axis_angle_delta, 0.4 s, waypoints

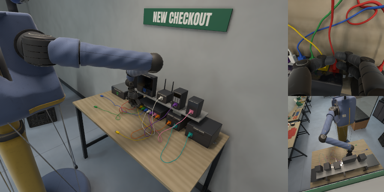R 771 -180 36, 22 -13 -97, 5 99 -13, 0, tips 0 -13 159, 15 5 160, -15 11 160. Base. Camera -145 -1050 787, 68 58 -45, 67 -74 6

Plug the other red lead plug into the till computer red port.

position: 0.8 0.0 0.2; rotation: -0.06 -0.92 0.40 0.2; thumb: 0.0 1.2 -0.7; index: 0.0 -0.9 -0.5; middle: 0.0 -1.0 -0.5
base: 0.0 0.0 0.0
